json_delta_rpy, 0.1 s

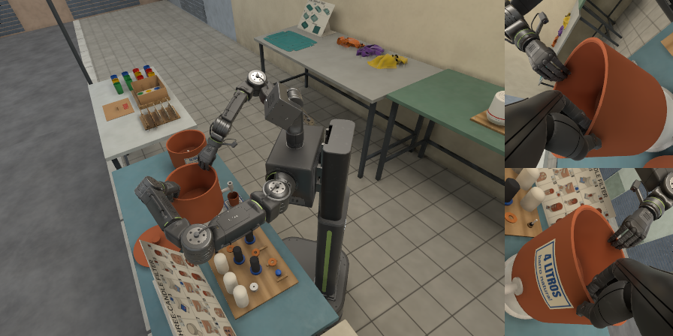R 454 22 986, 31 -8 -95, 24 97 0, 0, tips 13 33 104, 18 45 105, 3 45 106, -10 47 102, -23 44 92. L 510 232 986, 30 -9 -95, 27 96 0, 0, tips 13 -32 104, 18 -44 106, 3 -44 106, -11 -46 102, -23 -38 90. Base. Camera -163 873 1858, 32 -68 -66, -94 -33 -11

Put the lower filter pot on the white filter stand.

{"right": {"position": {"x": -0.5, "y": 0.0, "z": 0.6}, "rotation": {"roll": -0.1, "pitch": 0.0, "yaw": 0.2}}, "left": {"position": {"x": -0.5, "y": 0.0, "z": 0.6}, "rotation": {"roll": 0.0, "pitch": 0.1, "yaw": -0.1}}}
